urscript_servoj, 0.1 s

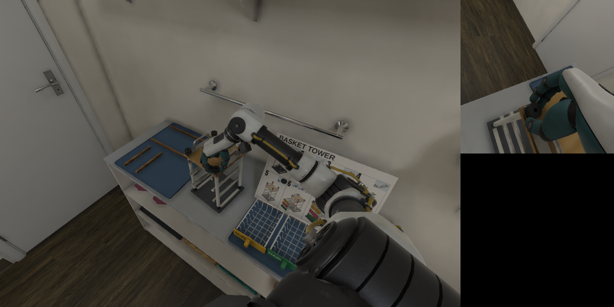R joints 11 52 108 75 -80 -31, 445 -365 255, 0 -1 -100, 68 74 -1, 22, tips 15 29 125, 24 67 125, 6 65 125, -10 40 64, -22 39 57. Torso joints 459. Base. Head -43 43. Camera 51 -62 786, 53 -50 -68, -68 -73 0
servoj([0.1959, 0.9004, 1.8779, 1.3022, -1.4002, -0.5383])
rq_move(196)
set_thumb([0.015, 0.029, 0.125])
set_index([0.024, 0.067, 0.125])
set_middle([0.006, 0.065, 0.125])
set_ring([-0.010, 0.040, 0.064])
set_little([-0.022, 0.039, 0.057])
set_torso([0.459])
set_base([0.000, 0.000, 0.0000])
set_head([-0.7509, 0.7500])

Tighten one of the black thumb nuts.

servoj([0.3308, 0.8263, 1.7386, 1.4051, -1.6122, -0.8602])
rq_move(202)
set_thumb([0.015, 0.031, 0.124])
set_middle([0.006, 0.064, 0.125])
set_ring([-0.010, 0.040, 0.067])
set_little([-0.022, 0.039, 0.060])
set_base([0.000, 0.000, 0.0001])
set_head([-0.7492, 0.7476])
